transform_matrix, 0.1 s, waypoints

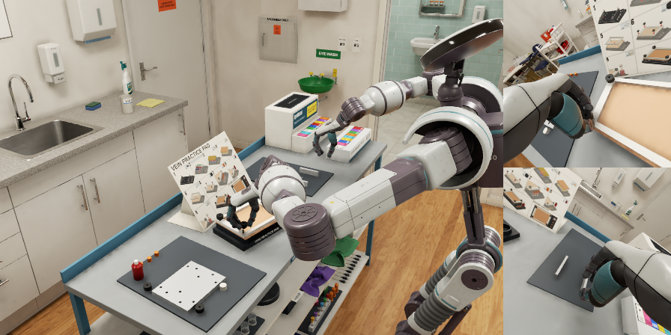R 599 -280 164, 0 1 -100, 100 -5 0, 24, tips 21 35 153, 30 80 155, 6 80 154. L 657 328 109, -1 0 -100, -81 -58 1, 18, tips 22 -38 152, 33 -77 154, 9 -77 154. Base. Camera -115 1495 1023, 48 -76 -44, -85 -52 -3
right matrix: 0.048 0.999 -0.002 0.599 0.999 -0.048 0.008 -0.280 0.008 -0.003 -1.000 0.164; gripper: 0.024; thumb: 0.021 0.035 0.153; index: 0.030 0.080 0.155; middle: 0.006 0.080 0.154
left matrix: 0.582 -0.813 -0.008 0.657 -0.813 -0.582 -0.002 0.328 -0.003 0.007 -1.000 0.109; gripper: 0.018; thumb: 0.022 -0.038 0.152; index: 0.033 -0.077 0.154; middle: 0.009 -0.077 0.154
base: 0.000 0.000 0.000

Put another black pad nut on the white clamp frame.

right matrix: 0.048 0.999 -0.002 0.598 0.999 -0.048 0.008 -0.280 0.008 -0.003 -1.000 0.164; gripper: 0.025
left matrix: 0.581 -0.814 -0.001 0.660 -0.814 -0.581 0.001 0.330 -0.001 0.000 -1.000 0.102; gripper: 0.004; thumb: 0.024 -0.058 0.146; index: 0.032 -0.066 0.151; middle: 0.008 -0.068 0.150
